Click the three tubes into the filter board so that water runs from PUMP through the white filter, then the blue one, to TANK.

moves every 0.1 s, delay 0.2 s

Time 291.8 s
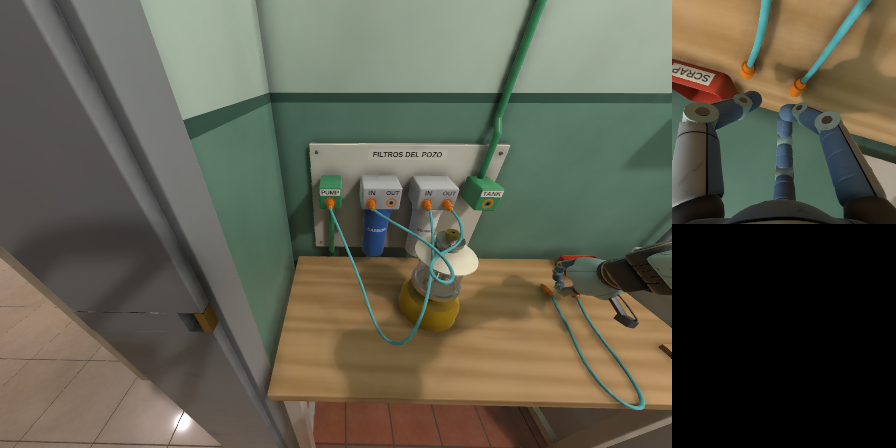C535 R651617352520580556406499535018t500465647i504501644m491506647e581528264

R496517502
R498513501
R500507500
hold
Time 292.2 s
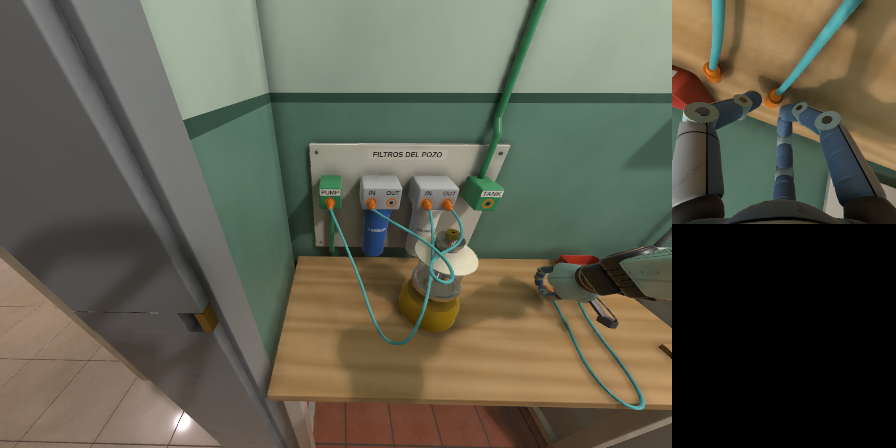C535 R646625354517582555404502526018t500465647i504501644m491506647e582530267

hold
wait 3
R500499501
hold
hold
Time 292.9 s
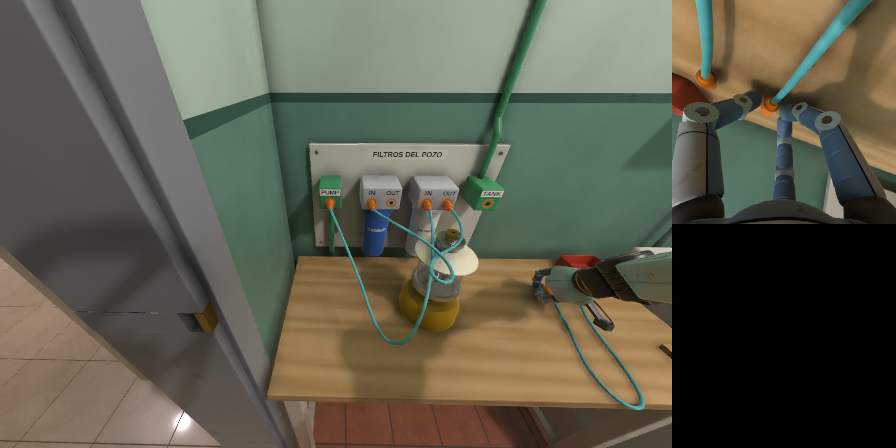C535 R646627354517582555404502526018t500465647i504501644m491506647e582530268

hold
R501501500
R502503499
R502503499
R500502500
